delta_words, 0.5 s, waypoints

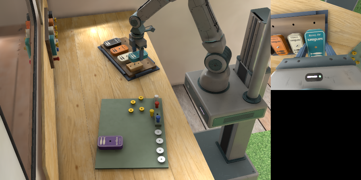R 4 1069 1503, 0 100 0, 52 0 -86, 59. Base. Camera 1174, -1 66 75, 100 1 0

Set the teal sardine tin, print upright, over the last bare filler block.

R left 19 down 33 near 10 cw 1 close 4 B500500500
